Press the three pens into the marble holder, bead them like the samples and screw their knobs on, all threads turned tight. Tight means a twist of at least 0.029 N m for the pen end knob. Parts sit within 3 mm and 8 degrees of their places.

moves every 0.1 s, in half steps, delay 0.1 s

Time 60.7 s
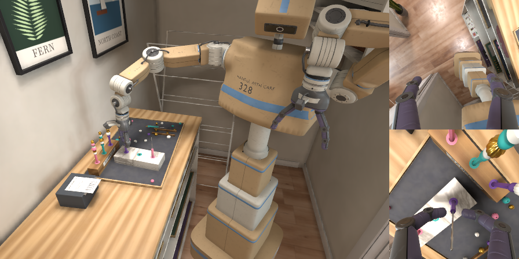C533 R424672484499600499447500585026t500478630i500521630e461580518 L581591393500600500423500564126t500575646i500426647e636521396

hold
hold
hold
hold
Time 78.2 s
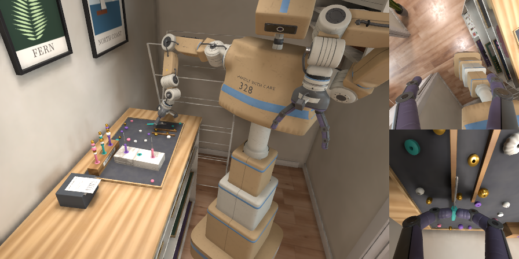C533 R456685549460591508478498403006t500488630i500511630e475577582 L581591393500600500423500564126t500575646i500426647e635521396

R585470427491530463500
R560468419489532461500
R521468406487534461500i500496499
R484470395485532463500
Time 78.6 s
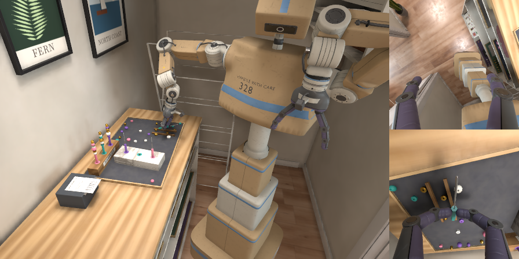C533 R468678531489599505456499410006t500488630i500511631e468581572 L581591393500600500423500564126t500575646i500426647e635521396

R461470385481532465500i500497499
R451470382477532466500
R446470380475530468500e475500436
R449470382474530470500t500503499i500496498e479502433
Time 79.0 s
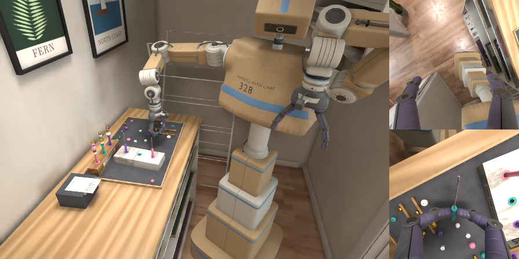C533 R459673504514598489436501423005t500488630i500510631e463582559 L581591393500600500423500564126t500575646i500426647e635521396

R449468384472530472500
R451472387470530476500
R451474391470530478500
R459484413475526482500
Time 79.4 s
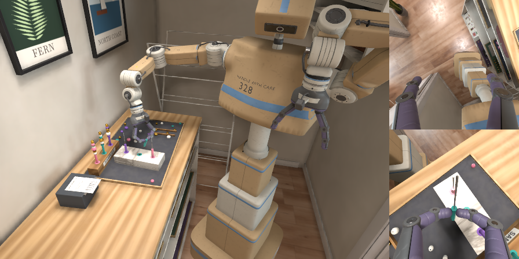C533 R447667478528589464420501440005t500488630i500510631e460584544 L581591393500600500423500564126t500575646i500426647e636521396

R470500444481518489500
R480510472488512495500
R489512493
R498508504
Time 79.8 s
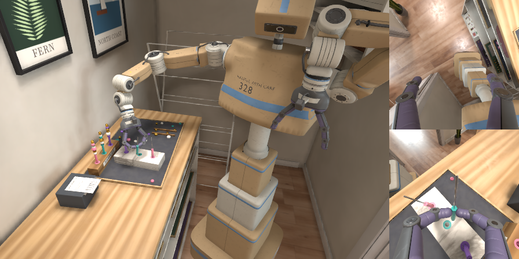C533 R442668470530583453415500447005t500488630i500510631e460588538 L581591393500600500423500564126t500575646i500426647e636521396

hold
R504498502
hold
hold
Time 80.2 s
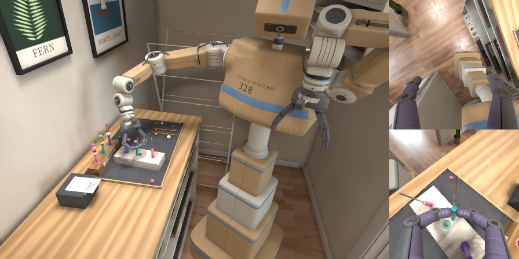C533 R442669470529583453415500447005t500488630i500510631e460588538 L581591393500600500423500564126t500575646i500426647e636521396

hold
hold
R504496502
hold
R504496502
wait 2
R511496509502500502500
R516496519506500504500
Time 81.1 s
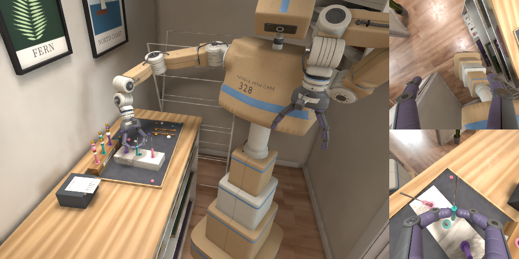C533 R442669471529583453415500448005t500488630i500510631e460588539 L581591393500600500423500564126t500575646i500426647e636521396

R514500521506500506500
R512506519506500504500
R507512513
R501514508
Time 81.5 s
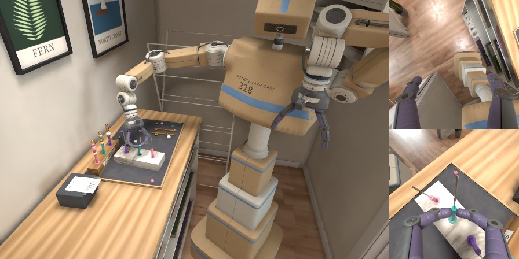C533 R444671475527586457415500448005t500488630i500510631e460588543 L581591393500600500423500564126t500575646i500426647e636521396

R498514506
R500512506
R506506500
R508502493
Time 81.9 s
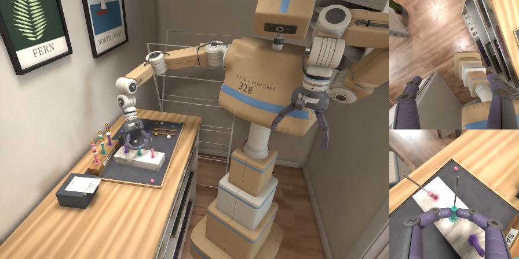C533 R444674476527586457415500448005t500489630i500510631e460589542 L581591393500600500423500564126t500575646i500426647e636521396

R509502491
R507502491
R506500498
R502498504
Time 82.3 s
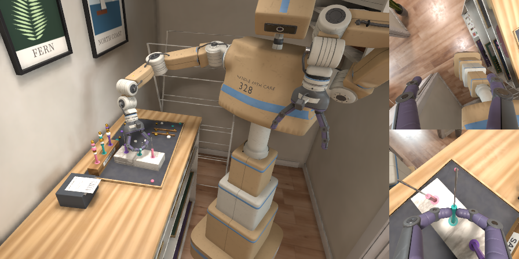C533 R445675474527586457415500447005t500489630i500510631e460590542 L581591393500600500423500564126t500575646i500426647e636521396

R500498506
R499498508
R499496508
R497494510
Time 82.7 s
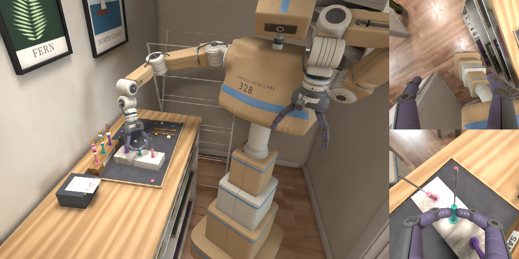C533 R444675476527586457415500448005t500488630i500510631e460590542 L581591393500600500423500564126t500575646i500426647e636521396

R497496512
R497496512
R497500512
R497502510
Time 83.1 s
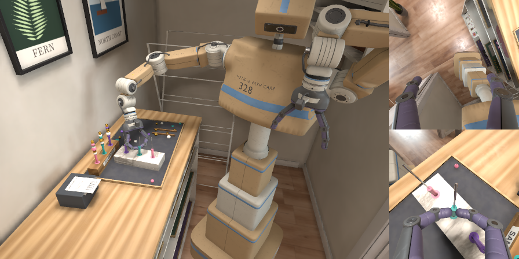C533 R442675478527586457415500448005t500489630i500510631e460590543 L581591393500600500423500564126t500575646i500426647e636521396

R500502506
hold
hold
hold
Rt500501499i500498499
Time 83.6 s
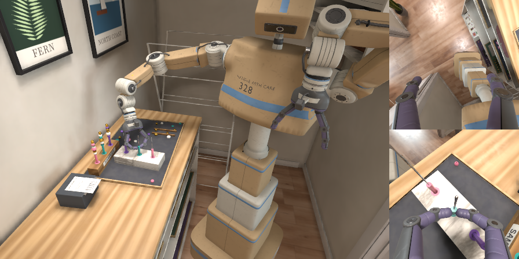C533 R442676479527586457415500448005t500489630i500510631e460590543 L581591393500600500423500564126t500575646i500426647e636521396

Rt500500499i500499500
Rt500498500i500502500
Rt500495500i500505500
Rt500490501i500511500
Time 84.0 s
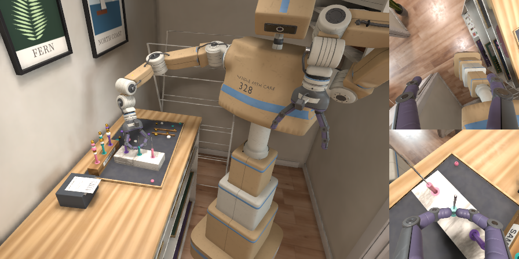C533 R442676479527586457415500448009t500486630i500512631e460590543 L581591393500600500423500564126t500575646i500426647e636521396

Rt500492500
hold
hold
hold
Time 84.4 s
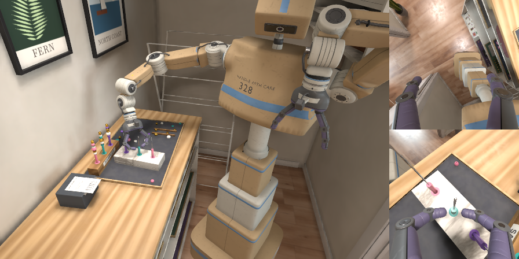C533 R442676479527586457415500448026t500478630i500521631e460590543 L581591393500600500423500564126t500575646i500426647e636521396

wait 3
R504494500506500506500
R504490500517500511500
R506486500534500519500
R508482499553500530500e493472434
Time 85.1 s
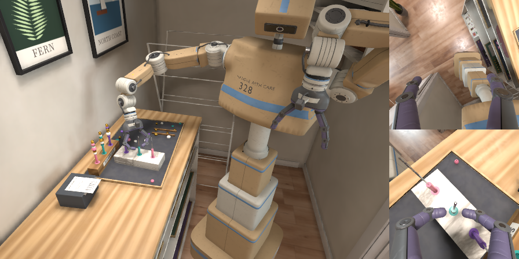C533 R442675479522591465415500448026t500478630i500521631e460588540 L581591393500600500423500564126t500575646i500426647e636521396

R506482500553500534500e494468418
R504484498542500527500
R504488500525500516500
R502492502513500509500
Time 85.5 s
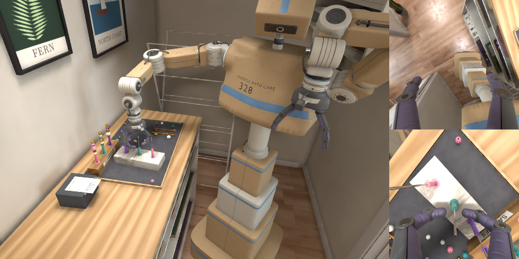C533 R442673479502600497415500448026t500478630i500521631e459583527 L581591393500600500423500564126t500575646i500426647e636521396

hold
hold
hold
R504498498t500506500i500494500
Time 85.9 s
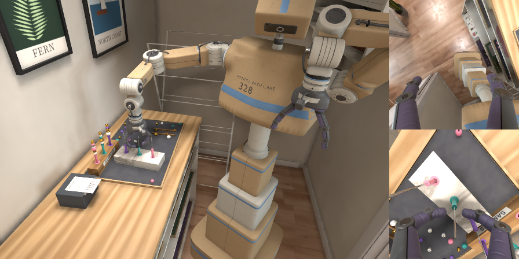C533 R441672480500600500415500448026t500478630i500521631e459583526 L581591393500600500423500564126t500575646i500426647e636521396

R504498496
Rt500505500
Rt500503500i500494500
Ri500494500
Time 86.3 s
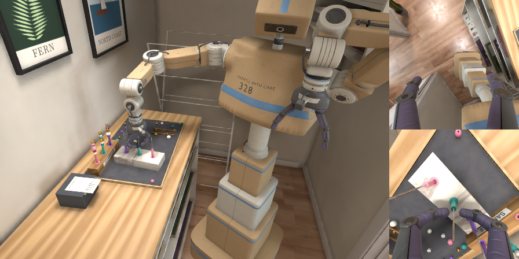C533 R442672479500600500415500448015t500484630i500516631e460583525 L581591393500600500423500564126t500575646i500426647e636521396

Rt500503500i500494500
Rt500504500i500494500
Ri500494499
Rt500504499i500494499
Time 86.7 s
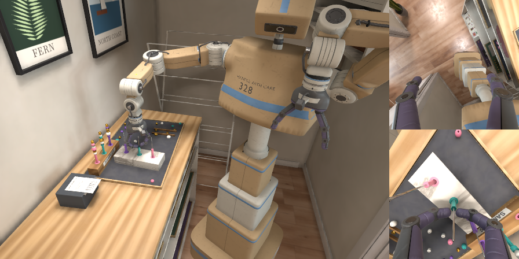C533 R442672479500600500415500448004t500488630i500509631e460583525 L581591393500600500423500564126t500575646i500426647e636521396

Rt500504500
Rt500504500
Rt500500499i500498499
Rt500501497i500495496
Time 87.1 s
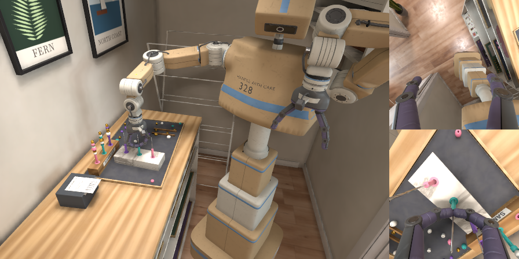C533 R442672479500600500415500448000t500491631i500505631e460583525 L581591393500600500423500564126t500575646i500426647e636521396

Rt500501498i500495497
Rt500503499i500495498
hold
Rt500503498i500495497
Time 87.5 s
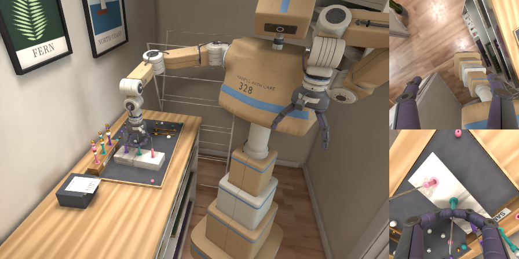C533 R441672479500600500415500448000t500491630i500504630e460583525 L581591393500600500423500564126t500575646i500426647e636521396

Rt500505496i500491494
R500500500t500506496i500490493
R500508500t500507496i500489493
R502516502
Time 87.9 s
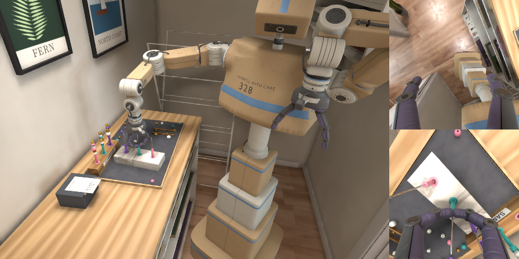C533 R441673479500600500415500448000t500491630i500504630e460583525 L581591393500600500423500564126t500575646i500426647e636521396

R504522502t500508495i500487492
R502524504t500506498i500490495
R502524506t500507497i500488494
Rt500509497i500486493
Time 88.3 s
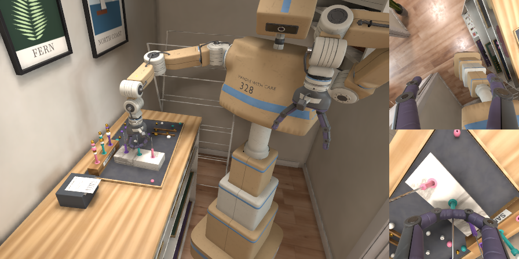C533 R441674478499600500415499448000t500492627i500502627e460584524 L582591393500600500423500564126t500575646i500426647e635521396

Rt500510496i500484491
R501520508t500511495i500482489
R501506508t500513493i500481487
R501492508
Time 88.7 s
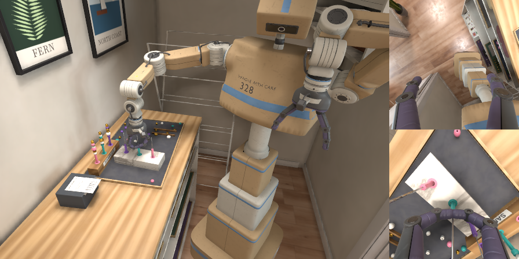C533 R441674478499600500415500448000t500493627i500502628e460584524 L581591392500600500423500564126t500575646i500426647e635521396

R500492506
Ri500480485
R502494506t500513491i500480484
Rt500514491
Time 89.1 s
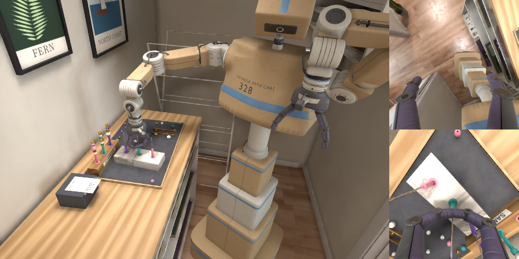C533 R441673478500600500415500448000t500493629i500502630e460584524 L581591393500600500423500564126t500575646i500426647e636521396

R502496502i500479483
R502498502t500514490
hold
hold
hold
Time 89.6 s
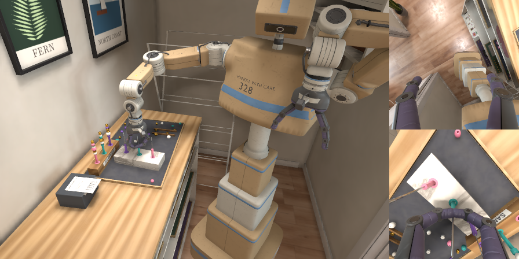C533 R442673478500600500415500448000t500493629i500502630e460584524 L581591393500600500423500564126t500575646i500426647e636521396

R502496502
hold
Rt500513490i500480483
Rt500512490
Rt500511490i500482483
R500496504t500504493i500491489
R500496506t500491499i500508497
Rt500483501i500522501
Rt500482503i500523503
Rt500490502
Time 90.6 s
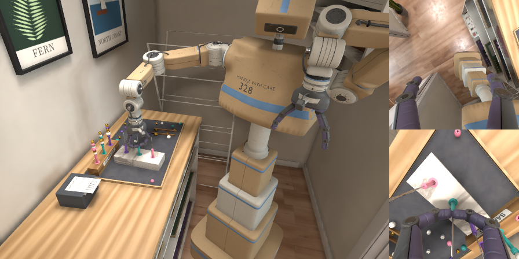C533 R441673479500600500415500448015t500481629i500513629e460584525 L581591393500600500423500564126t500575646i500426647e636521396

Rt500498500i500506501
Rt500501500i500501501
Rt500502500i500499500
Ri500498500
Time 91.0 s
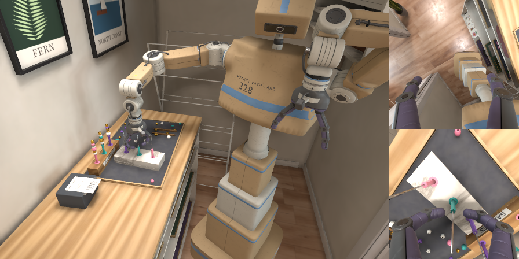C533 R441673479500600500415500448031t500476630i500524631e460584525 L581591393500600500423500564126t500575646i500426647e636521396

Rt500502500
R502496502i500498500
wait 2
Ri500499500
Rt500501500i500499500
R504494502
R504484502e500482498
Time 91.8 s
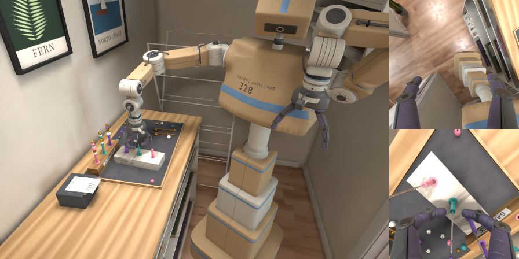C533 R441673479500600500415500448025t500479630i500520630e460584525 L581591393500600500423500564126t500575646i500426647e636521396

R504468502e498470498
R502444502e496456496
R504426502e498446500
R508418501e498438504
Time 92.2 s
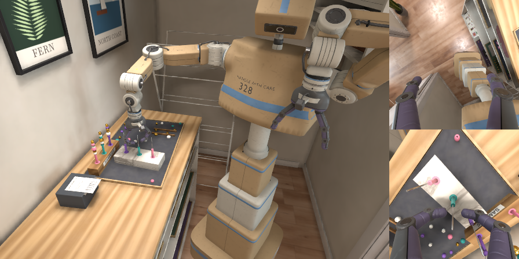C533 R441662479499600500415499448025t500479630i500520630e459574526 L581591393500600500423500564126t500575646i500426647e636521396

R516420503500498500500e502440504
R543434509e505442510
R573452510500496498500e505448518
R590470501502494498500e506462502
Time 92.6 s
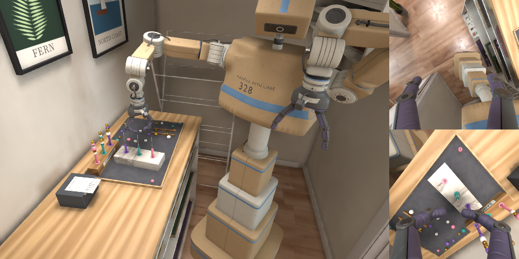C533 R450649480499600499416499446025t500479630i500520630e459561531 L581591393500600500423500564126t500575646i500426647e636521396

R593482479502494498500e508476469
R572488442502494498500
R548488416500494500500
R528492426500496500500
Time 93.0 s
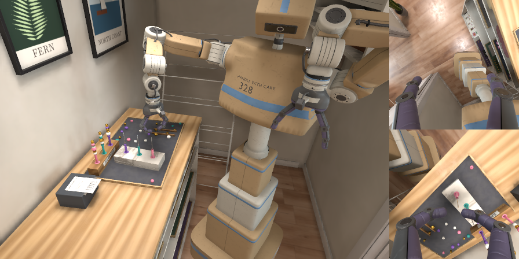C533 R465646470499600500418500442025t500479630i500520630e462557519 L581591393500600500423500564126t500575646i500426647e635521396

R518492448500496498500
R510494477
hold
hold
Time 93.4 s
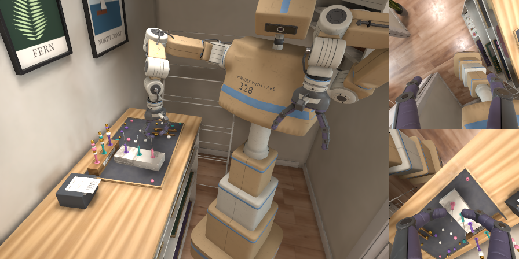C533 R467645462500600501419500441025t500479630i500520630e464557512 L581591393500600500423500564126t500575646i500426647e636521396

R500498502
hold
R502488500e494520498 L502488502e494490500
R502472502e490524501 L502472502e496474500
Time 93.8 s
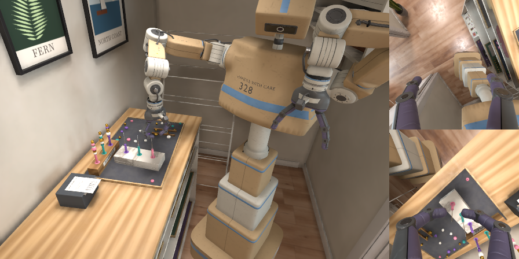C533 R467644462500600500419500441025t500479630i500520630e463559513 L581590393500600500423500564126t500575646i500426647e636520396

R502462504e496496498 L502462502e496464498
R502464504e500476496 L502464504e496468498
R502476502e502480496 L504478504e494480498
hold
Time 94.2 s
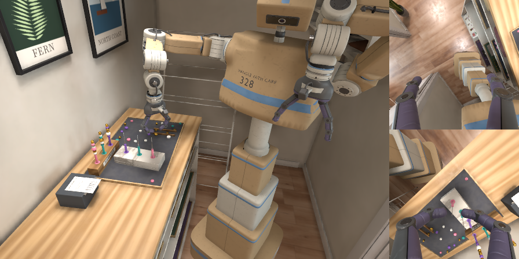C533 R467638462500600500419500441025t500479630i500520630e462556513 L581583393500600500423500564126t500575646i500426647e636513396

L502498500
hold
hold
hold
R495498518t500498500i500502500e497494512
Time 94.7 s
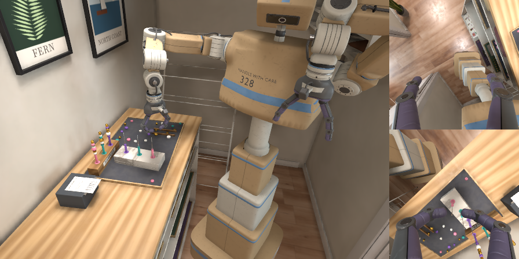C533 R467638462500600500419500441025t500479630i500520630e463556513 L581583393500600500423500564126t500575646i500426647e636513396

R485498539e493486533
R475504568e489480559
R465516589e488482577
R462538597e488504581
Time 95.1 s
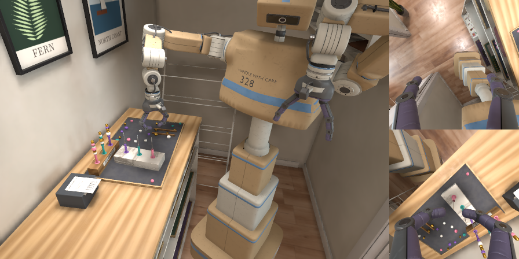C533 R463638470500600500419500441028t500477630i500522631e461554521 L581583393500600500423500564126t500575646i500426647e636513396

R463558591
R465576587
R466584583500500502500
R468584581
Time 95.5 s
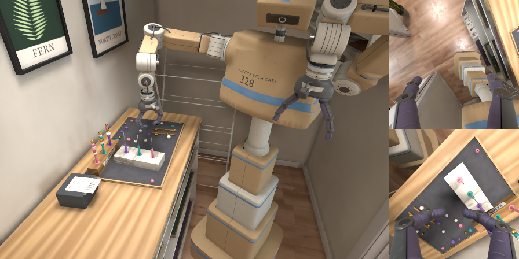C533 R454653492501600500419501441028t500477630i500522631e459561541 L581583393500600500423500564126t500575646i500426647e636513396

R467586585
R468584581
R468584581e511544539
R471578570
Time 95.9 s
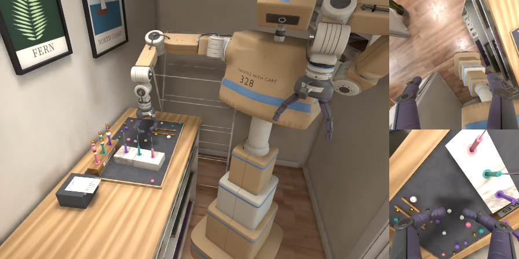C533 R446673510500600501419501441028t500477630i500522631e460571552 L581583393500600500423500564126t500575646i500426647e636513396

R477572560498500502500
R487550537
R495526516
R500510506
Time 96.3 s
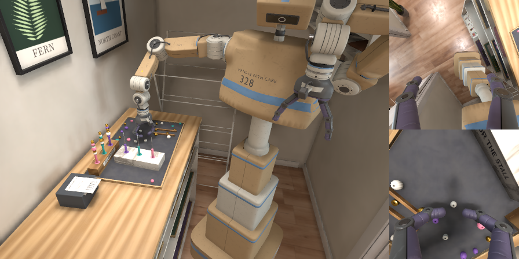C533 R441687522500600500419500441028t500477630i500522631e461576553 L581583393500600500423500564126t500575646i500426647e636513396

hold
hold
hold
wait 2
R504496498
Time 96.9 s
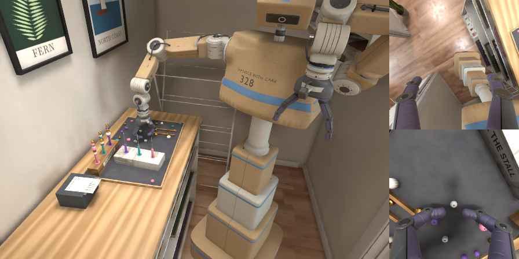C533 R441688522500600500419499441028t500477630i500522631e461577553 L581583393500600500423500564126t500575646i500426647e636513396

hold
hold
R502498500
hold
R502502502
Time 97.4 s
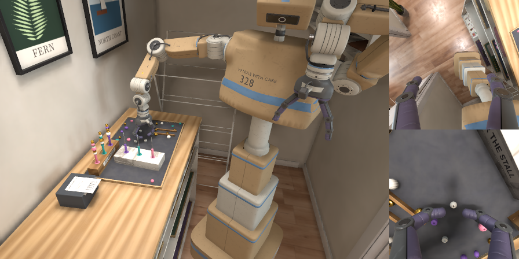C533 R441688521500600500419499441028t500477630i500522631e461577553 L581583393500600500423500564126t500575646i500426647e636513396

R504510502
R504518500
R504524500
R504524500
